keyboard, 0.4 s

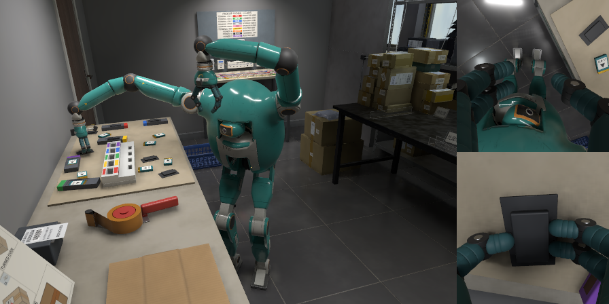R -764 626 1569, 0 100 0, 55 0 -83, 32, tips 0 -26 130, 12 22 131, -12 22 130. L -94 329 1248, 0 100 0, -95 0 31, 38, tips 0 28 145, 12 -27 146, -12 -27 146. Base. Camera 637, -1 38 92, 100 3 0

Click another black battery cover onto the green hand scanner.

R> d2 r10 s6 q3 x16 thumb 0 2 0 index 0 -2 0 middle 0 -2 0
